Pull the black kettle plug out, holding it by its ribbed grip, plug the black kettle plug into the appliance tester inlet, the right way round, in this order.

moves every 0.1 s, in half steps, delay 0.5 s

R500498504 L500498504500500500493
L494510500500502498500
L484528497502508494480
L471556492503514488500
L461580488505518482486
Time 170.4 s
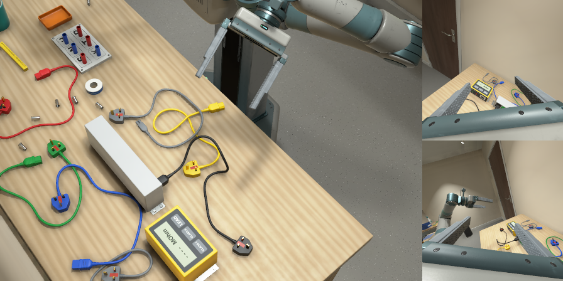C557 R454719519548516414418544463128e365768594 L511731432451550428414461532128e619734475

L453596485505522478500
L449604485505524476486
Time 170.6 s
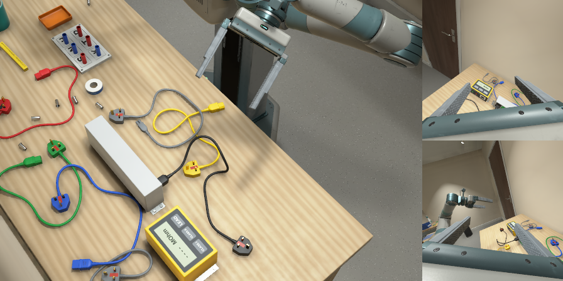C557 R454719519548516414418544463128e365768594 L510731432451550429414461532121e619734475

L449608487507526476500e470512460
L449610491507526476486e465516454
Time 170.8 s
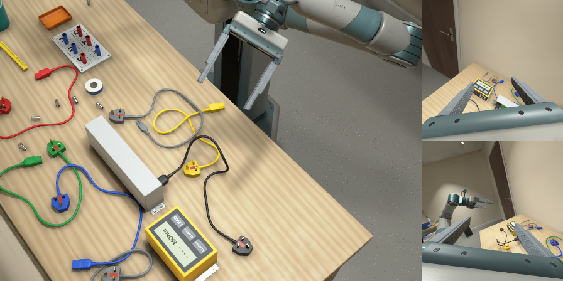C557 R454719519548516414418544463128e365768594 L509734432450551430414463534108e619734475

L452610497507524478500
L454612505507524478486
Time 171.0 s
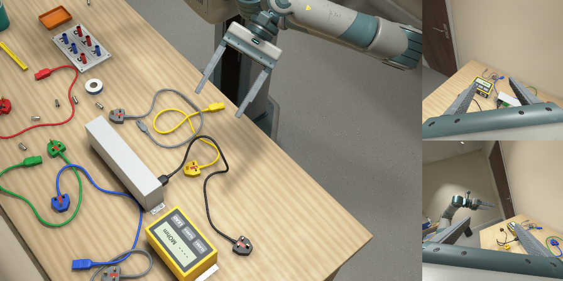C557 R454719519548516414418544463128e365768594 L505742430450556434414467538094e618735473

L457612513507524476500
L459612519507526476487
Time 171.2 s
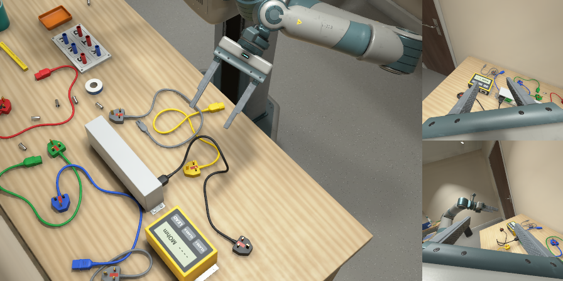C557 R454719519548516414418544463128e365768594 L500751428449560439414473544080e616735471

L462614526507526476500
L466614532507526476500
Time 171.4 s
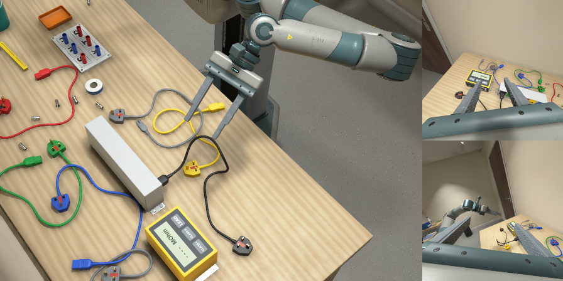C557 R454719519548516414418544463128e365768594 L496761427449566444417479551066e613737467

L468610538505524478500
L470606540505524478500
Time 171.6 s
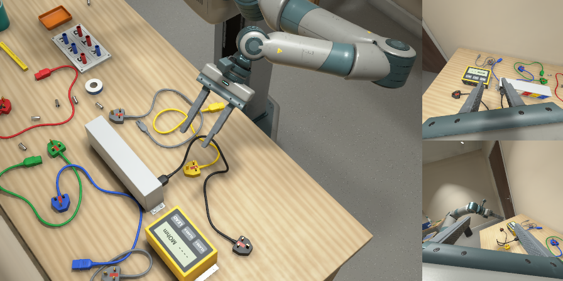C557 R454719519548517414418544463128e365768594 L492772427450570449419483556052e610738463

L474594536505520480500
L478580531505518482500
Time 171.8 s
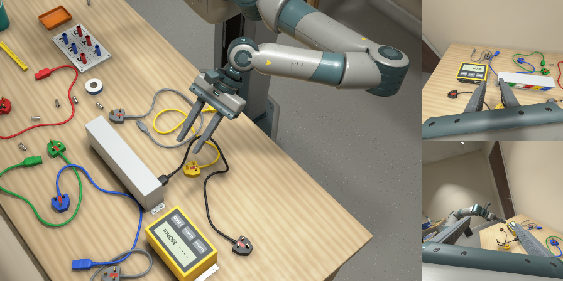C557 R454719519548516414418544463128e365768594 L488782429452575455423488563039e606740458

L483556521503512488500
L489534511
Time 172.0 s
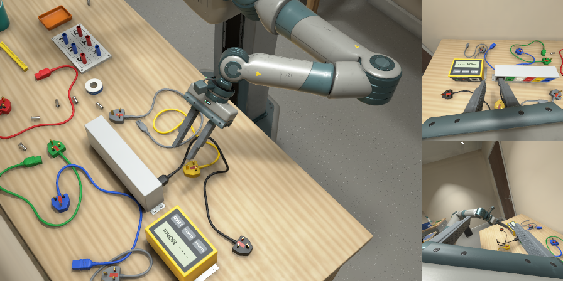C557 R454719519548516414418544463128e365768594 L485793432454579460427493568039e601742454

L494514502
hold
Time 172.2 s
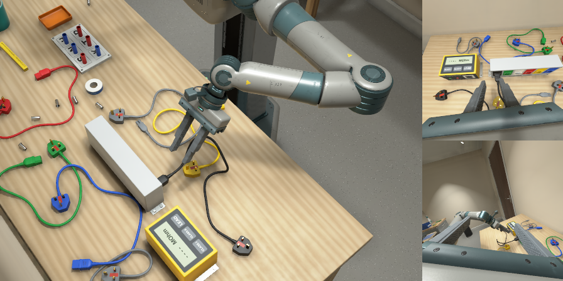C557 R454719519548516414418544463128e365767594 L482802435457583464432497573039e596746450

hold
hold
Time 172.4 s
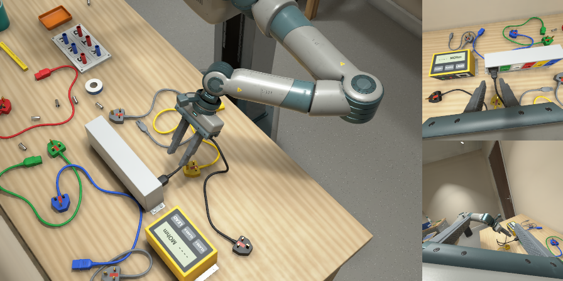C557 R454719519548516414418544463128e365767594 L480809437460586468436499577039e592751447

hold
hold
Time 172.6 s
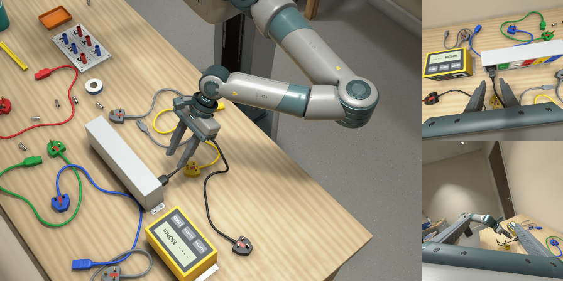C557 R454719519548516414418544463128e365767594 L479812438461586469437500578039e589753445

L500496504
L500494504
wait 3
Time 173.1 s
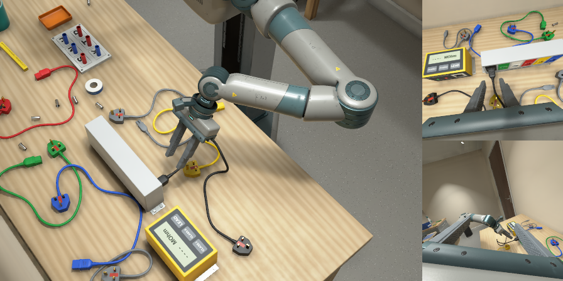C557 R454719519548516414418544463128e365767594 L479813438461586469437500578039e589754445

L492508494509500487500
L483520487519500477500
L473528482526500468500
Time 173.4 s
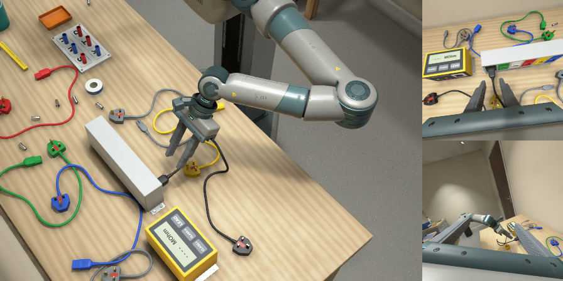C557 R454719519548516414418544463128e365767594 L479812438461586469437500578039e589754445

L473532480526500466500
L473532482526500466500e394556462
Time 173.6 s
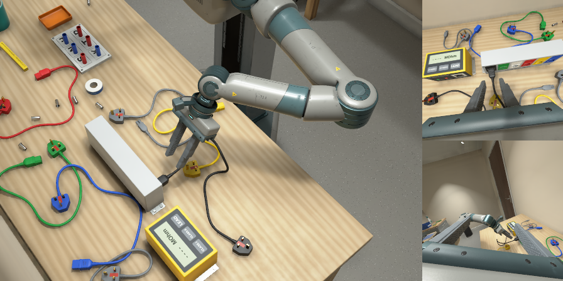C557 R454719519548516414418544463128e365767594 L479812438461586469437500578039e589754445

L477532483526498466500e394544468
L483538489526498466500
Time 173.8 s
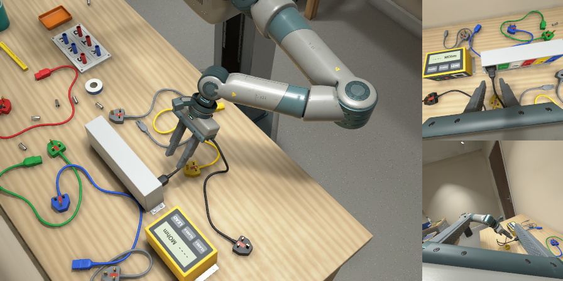C557 R454719519548516414418544463128e365767594 L479813437462587469437500578039e588755444

L490544495524500470500
L494546498515500479500
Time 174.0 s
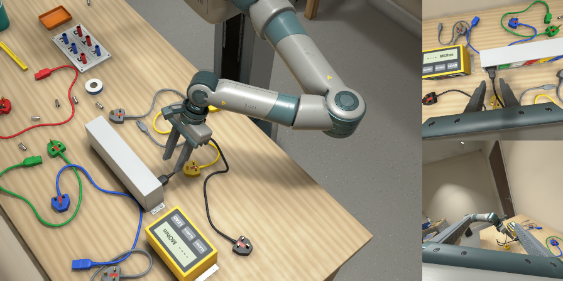C557 R454719519548516414418544463128e365767594 L476815435471593477437500578039e580761440

L500542502
L502526502
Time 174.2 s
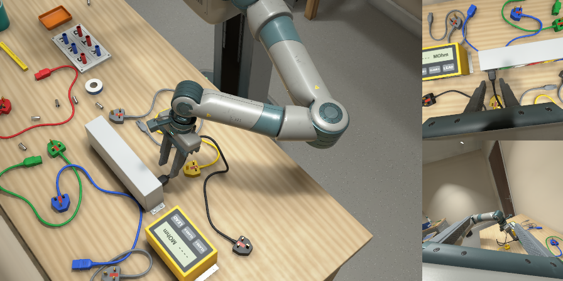C557 R454719519548517414418544463128e365767594 L474819433481597485437499578039e571766437

L502510502
L500500502
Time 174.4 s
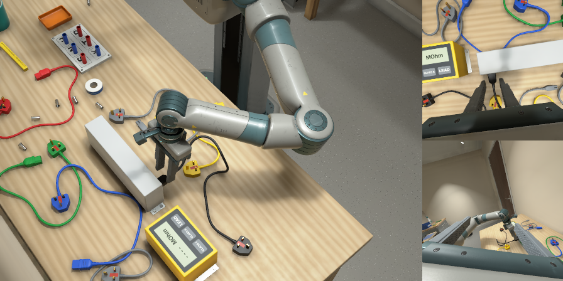C557 R454719519548516414418544463128e365767594 L472822432491599493437499577039e562769435

L500498502500500500461
hold
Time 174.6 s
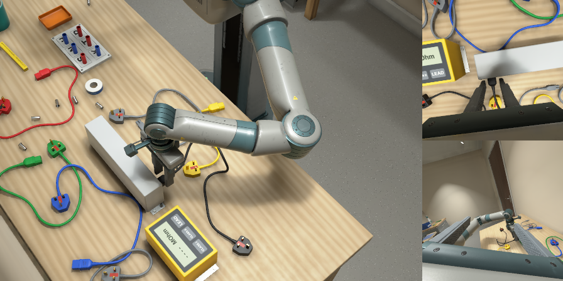C557 R454719519548516414418544463128e365767594 L471826432499600500437499577039e556772434

L500498502
hold
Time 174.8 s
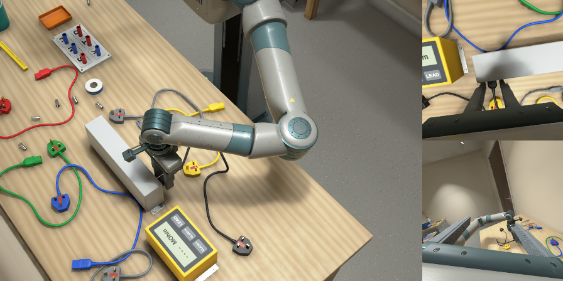C557 R454719519548516414418544463128e365767594 L471830432500600500437500577039e555773434

hold
hold
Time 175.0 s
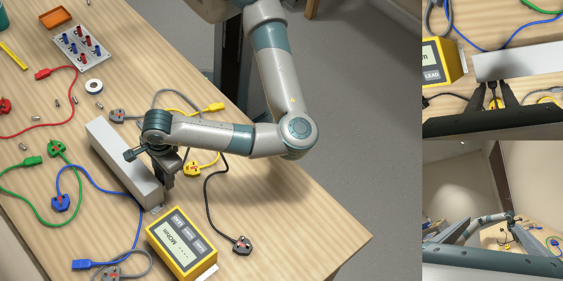C557 R454719519548516414418544463128e365767594 L471830431500600500437500577039e555773434

L507498510
L513498515
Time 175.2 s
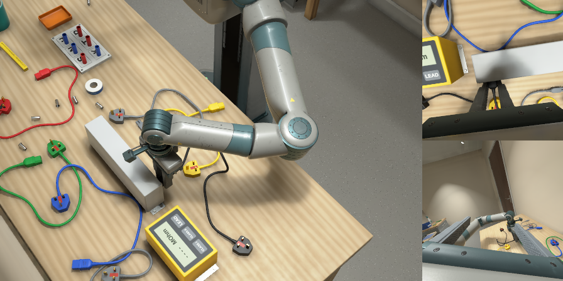C557 R454719519548516414418544463128e365767594 L471830431500600500437500577024e555773434

L521498521
L528498528
L532496532
L532496530
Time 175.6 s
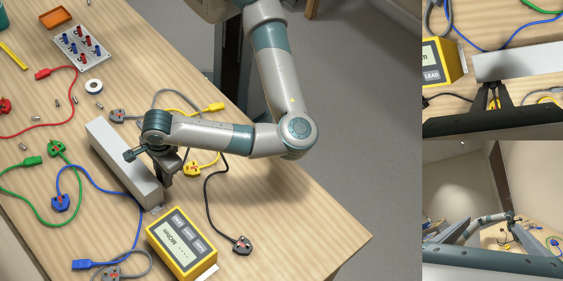C557 R454719519548516414418544463128e365767594 L471830431500600500437500577024e555774434

hold
R498500500 L506500506
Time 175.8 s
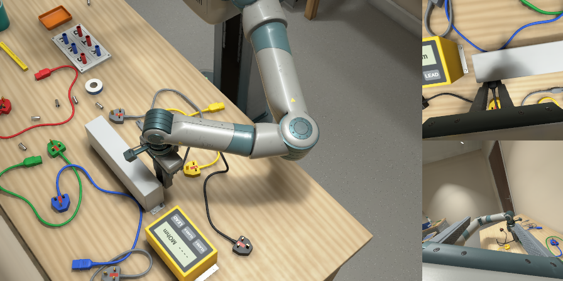C557 R453720518548517414418544463128e365767594 L472830432499600499436500577024e557773434

hold
hold
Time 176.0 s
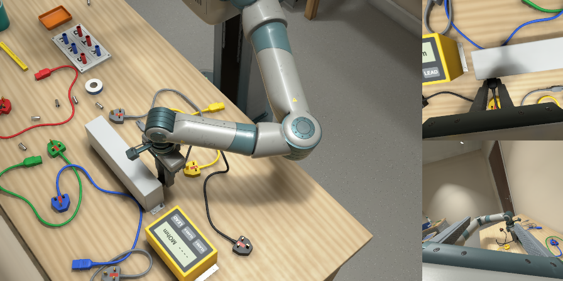C557 R453719518548516414418544463128e365767594 L473830433499600499436500577024e558773434

L500496504
hold
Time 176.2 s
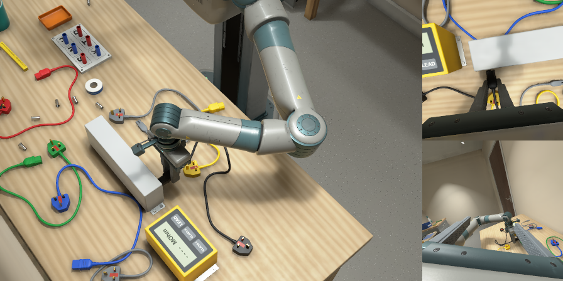C557 R455719519548516414418543463128e365767594 L477830436500600500437500577024e561772435

hold
L515490489
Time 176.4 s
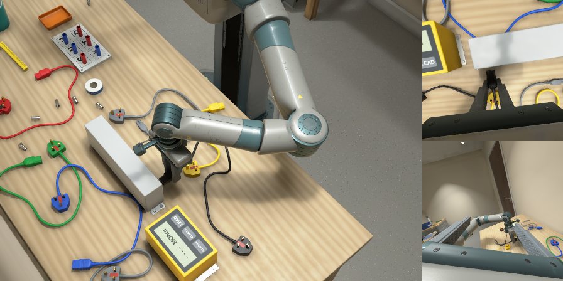C557 R454719519548516414418544463128e365767594 L477830436500600500437500577024e561772435

L530484474
L551482453
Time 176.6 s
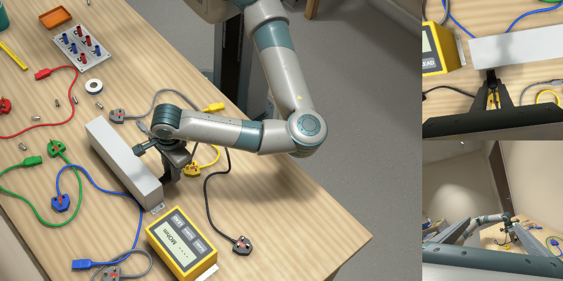C557 R454719519548516414418544463128e365767594 L477830436500600500437500577024e561772435

L564486438
L574494427
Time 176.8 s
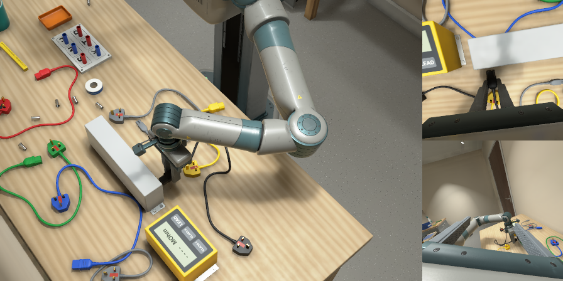C557 R454719519548516414418544463128e365767594 L477830436500600500437500577024e561772435

L573500421498500500500
L564510426
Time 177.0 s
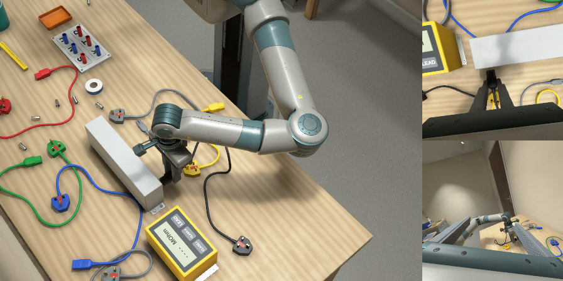C557 R454719519548516414418544463128e365767594 L479829434500600500437500577024e563770435

L552518433
L537524448
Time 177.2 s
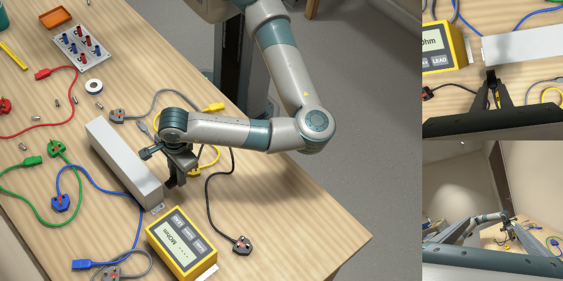C557 R454719519548516414418544463128e365767594 L484828429500600500437500577024e569768437

L522522461
L509516475
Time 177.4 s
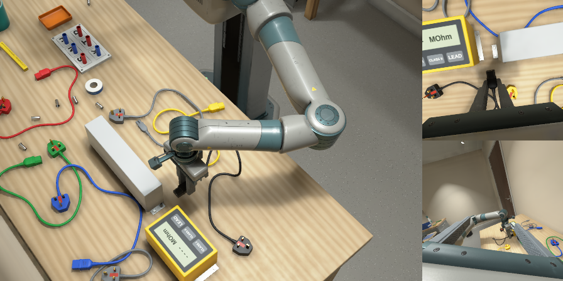C557 R454719519548516414418544463128e365767594 L489828424500600501437500577024e571766437

L499506486
L496500494
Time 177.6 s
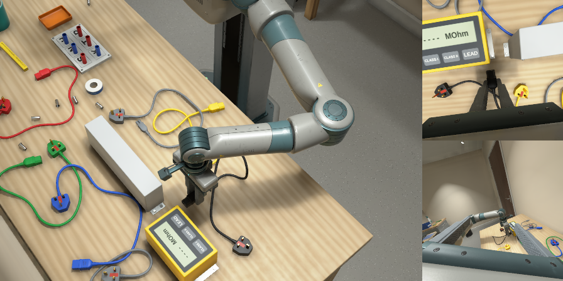C557 R454719519548516414418544463128e365767594 L495829417500600501437500577024e576764439

L494496498
hold
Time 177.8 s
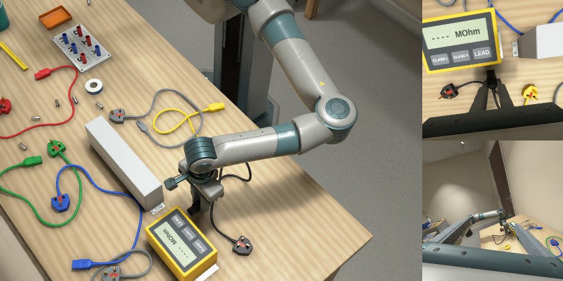C557 R454719519548516414418544463128e365767594 L498831412500600500437500577024e578763440

hold
hold
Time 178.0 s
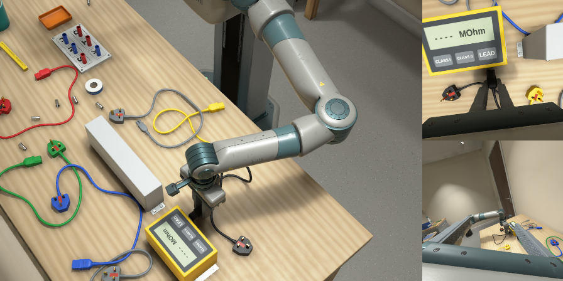C557 R454719519548516414418544463128e365767594 L498833409500600500437500577024e578763440

hold
hold
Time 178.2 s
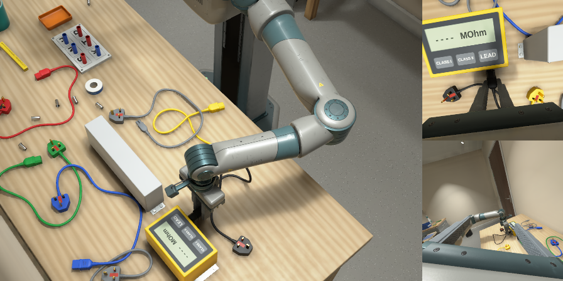C557 R454719519548516414418544463128e365767594 L498833409500600500436500577024e577764440

L500498500
L498498496
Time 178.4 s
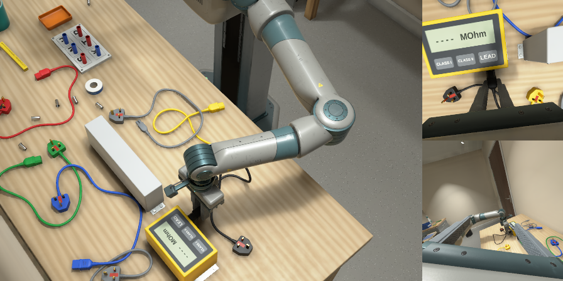C557 R454719519548516414418544463128e365767594 L497833409500600500437500577024e577764439

L496498494
L492498492500502500500
L490498493
L488498493
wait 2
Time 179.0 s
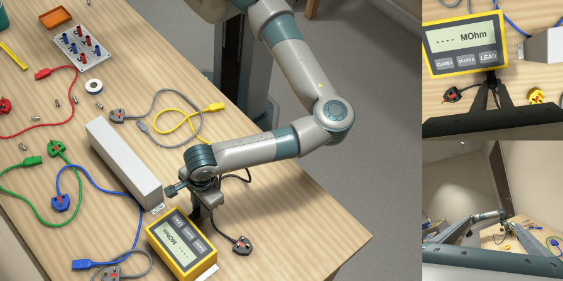C557 R454719519548516414418544463128e365767594 L497833408500600500436500577024e577764439

L496498498
hold
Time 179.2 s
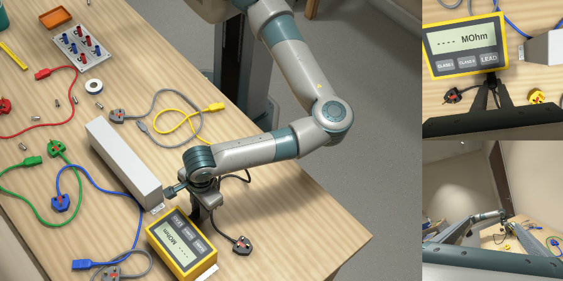C557 R454719519548516414418544463128e365767594 L497833408500600500437500577024e576765439

hold
L492498494
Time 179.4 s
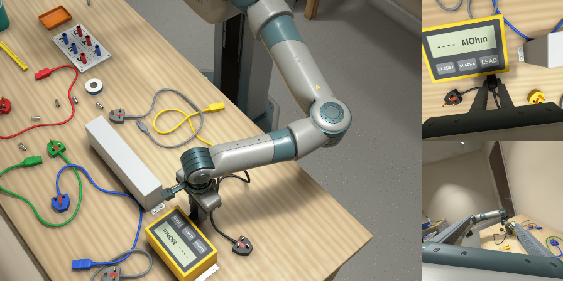C557 R454719519548516414418544463128e365767594 L496833407500600500437500578024e575765439

L485498489
L479498485
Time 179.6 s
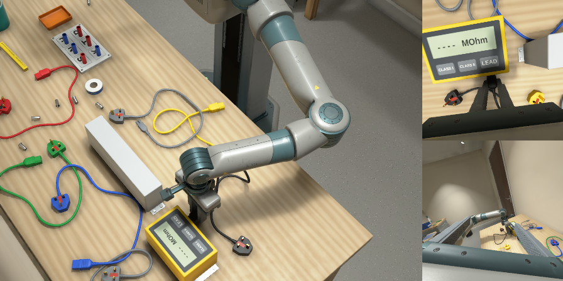C557 R454719519548516414418544463128e365767594 L496833407501600500437500578024e574766438

L479498483
L477498483
L477500481
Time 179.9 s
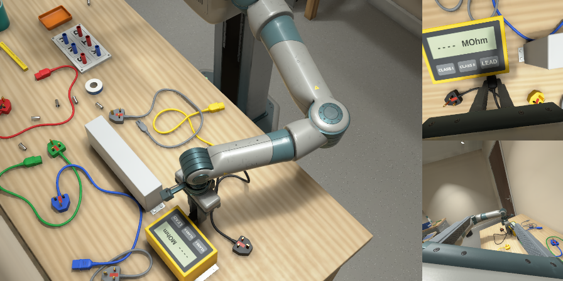C557 R454719519548516414418544463128e365768594 L495833407501600500437500578024e574766438

hold
L483500487
